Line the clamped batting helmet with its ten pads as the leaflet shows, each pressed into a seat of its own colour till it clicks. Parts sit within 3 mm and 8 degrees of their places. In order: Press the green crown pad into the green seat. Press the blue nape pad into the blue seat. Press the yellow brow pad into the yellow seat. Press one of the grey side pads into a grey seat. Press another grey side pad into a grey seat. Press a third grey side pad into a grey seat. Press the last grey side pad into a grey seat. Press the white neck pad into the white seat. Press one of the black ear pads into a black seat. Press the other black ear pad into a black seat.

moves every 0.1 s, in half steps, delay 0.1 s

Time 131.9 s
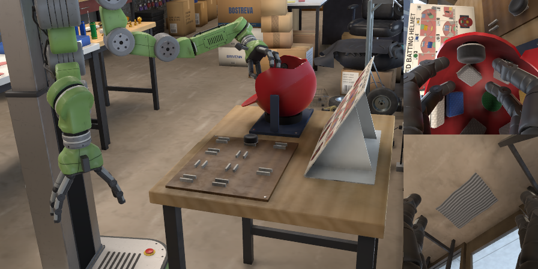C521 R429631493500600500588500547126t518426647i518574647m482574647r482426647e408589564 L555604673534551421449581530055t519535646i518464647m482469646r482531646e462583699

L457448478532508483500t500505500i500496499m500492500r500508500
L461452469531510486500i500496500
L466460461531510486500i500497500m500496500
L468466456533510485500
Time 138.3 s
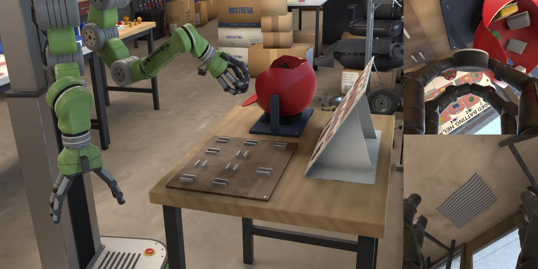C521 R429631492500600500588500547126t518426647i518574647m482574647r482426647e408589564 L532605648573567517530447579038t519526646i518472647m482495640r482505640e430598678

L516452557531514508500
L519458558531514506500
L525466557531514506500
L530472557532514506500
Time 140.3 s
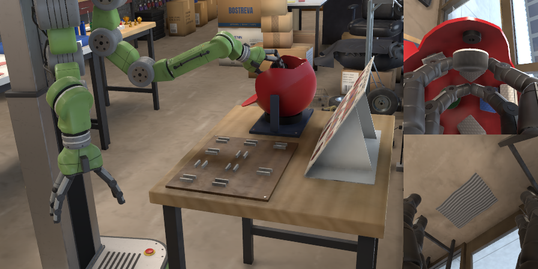C521 R429631493500600500588500547126t518426647i518574647m482574647r482426647e408589564 L567609693581548534556420477038t519526646i518472647m482495640r482505640e442601682

L514508509499500498500
L528514515
L525510521
L513504520
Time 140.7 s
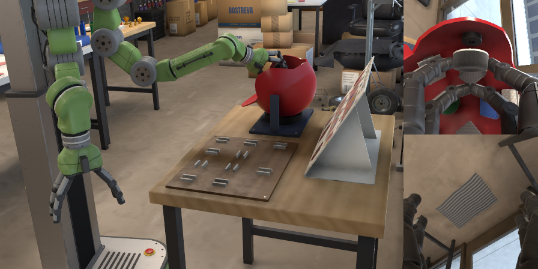C521 R429631493500600500588500547126t518426647i518574647m482574647r482426647e408589564 L571611694581547534556420478038t519526646i518472647m482495640r482505640e445601682

L505500513
hold
hold
hold
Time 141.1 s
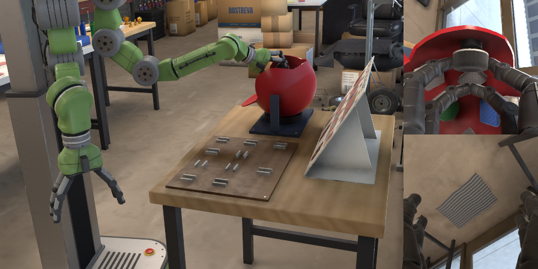C521 R429631493500600500588500547126t518426647i518574647m482574647r482426647e408589564 L572611697582547533556420478038t519526646i518472647m482495640r482505640e446600682

L500498504
L501498506499502498500
L502498508
L500500509
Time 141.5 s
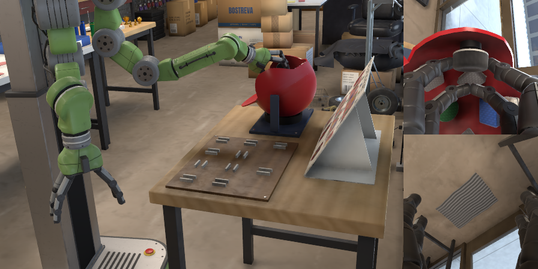C521 R429631493500600500588500547126t518426647i518574647m482574647r482426647e408589564 L572611697582547533555420477038t519526646i518472647m482495640r482505640e446600683

L501500511
L503500514
L505498513
L505498518
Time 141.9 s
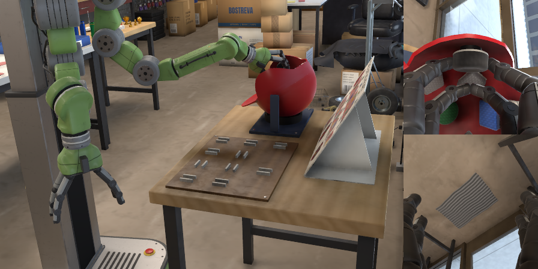C521 R429631492500600500589500547126t518426647i518574647m482574647r482426647e408589564 L573611699582547532555419478038t519526646i518472646m482495640r482505640e447600683

L507500521
L508500523
L508500523
L509500522
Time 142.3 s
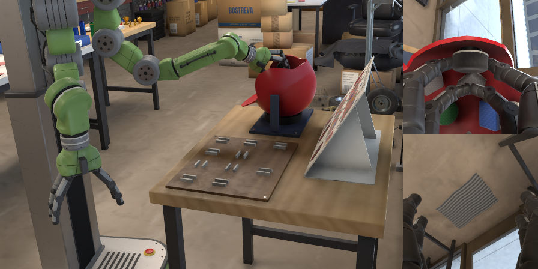C521 R428631492500600500589500546126t518426647i518574647m482574647r482426647e408589564 L573611699582547532555419478038t518526646i518472646m482495640r482505640e447600683

L509500522
L509500520501500502500
L503500510
L499500498
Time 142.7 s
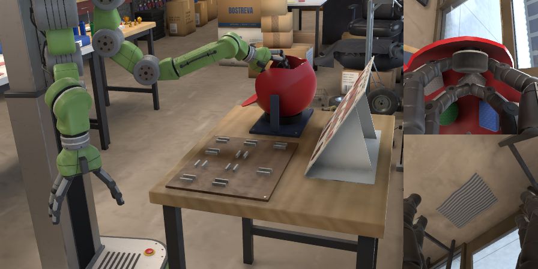C521 R428631492500600500589500547126t518426647i518574647m482574647r482426647e408589564 L573611699582547533555420478038t518526646i518472646m482495640r482505640e447600683

L498500496
L496500497
hold
hold
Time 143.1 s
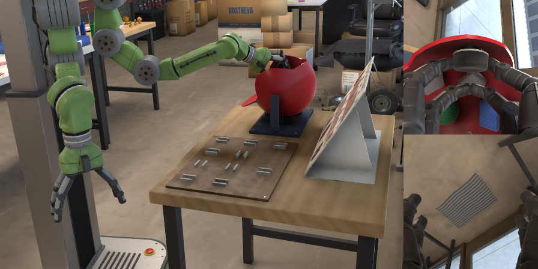C521 R429631493500600500588500547126t518426647i518574647m482574647r482426647e409589564 L573611699582547533555420478038t519526646i518472647m482495640r482505640e447600683

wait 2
Lt500473490i500538484m500518490r500482490
L498500501t500491498i500514497m500506497r500494497
Lt500501500i500500501m500499500r500501500
L498500501t500501500i500499500
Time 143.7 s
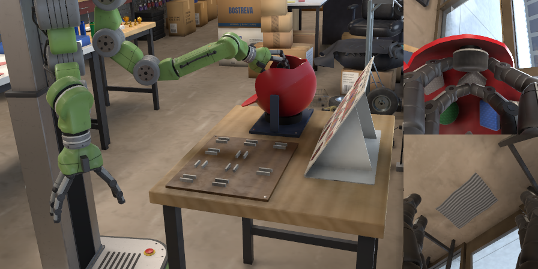C521 R429631493500600500588500547126t518426647i518574647m482574647r482426647e408589564 L573611699582547533555420477039t519527646i518472647m482495640r482505640e447600683

Lt500501500i500498500m500499500r500501500
L497498499t500501500m500498500r500502500
L487492493t500505499i500495499m500492501r500508501
L476486485t499509499i500492499m500480504r500521504
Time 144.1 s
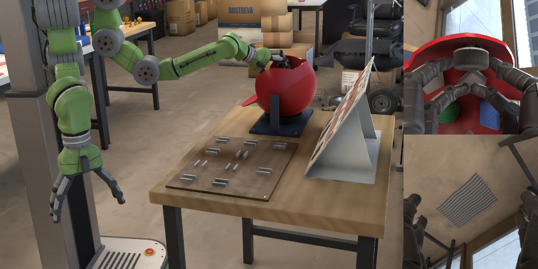C521 R429631493500600500588500547126t518426647i518574647m482574647r482426647e408589564 L572611698582548533556420477044t519530647i518469647m482492641r482508641e447600683

L466472478495502503500t499507500i500495500m500478505r500522505
L460456476489502508500t500502500i500499500m500482504r500518504
L465440480483504516500t500497500i500502500m500490502r500510502
L469428485480508522500t500501500i500499500m500492501r500508501e530468502
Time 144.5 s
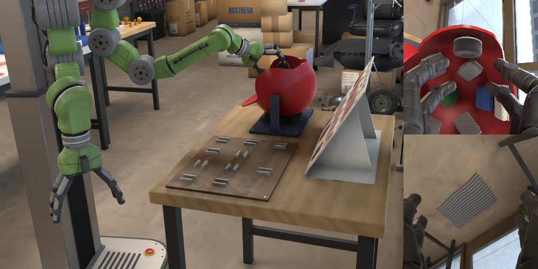C521 R429631492500600500588500547126t518426647i518574647m482574647r482426647e408589564 L565604693580553529559421481057t518537646i518464647m482470646r482530646e443599682

L470420486476508524500t500507501i500493500m500488501r500512501e543460504
L468418487476508524500t500508500m500490500r500510500
L469424489478508523500t500505500
L471432488479508520500
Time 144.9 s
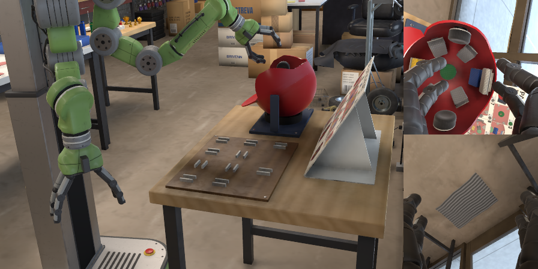C521 R429631493500600500588500547126t518426647i518574647m482574647r482426647e408588564 L558588689572568514570429489067t518542647i518459647m482459647r482541647e450591683

L477446492483506516500
L486462496489504513500
L493480499
hold
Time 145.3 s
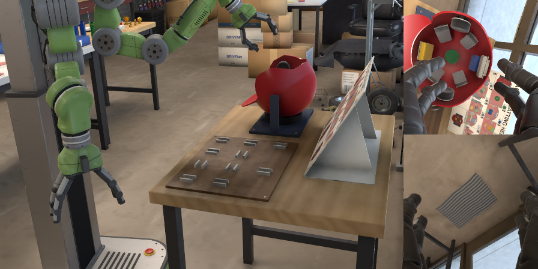C521 R429631493500600500588500547126t518426647i518574647m482574647r482426647e408588564 L554578687564576504576436494069t518543647i518458647m482457646r482543646e456582684

hold
hold
hold
hold
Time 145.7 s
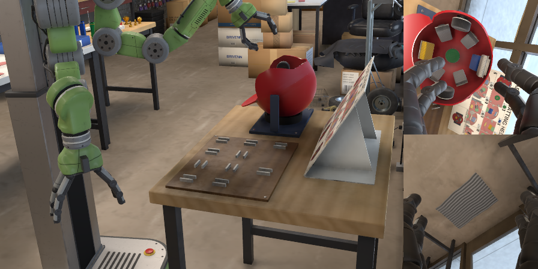C521 R429631493500600500588500547126t518426647i518574647m482574647r482426647e408588564 L554578687564577504577436494069t518543647i518458647m482457646r482543646e456581685

hold
hold
hold
hold
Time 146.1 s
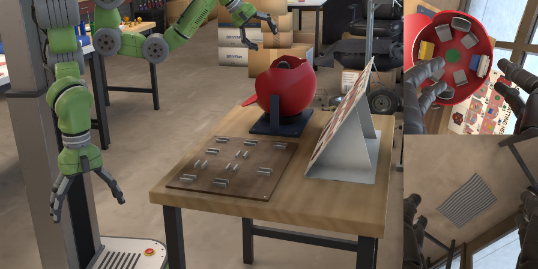C521 R429631493500600500588500547126t518426647i518574647m482574647r482426647e408588564 L554578687564577504577436494069t518543647i518458647m482457646r482543646e456581685

done
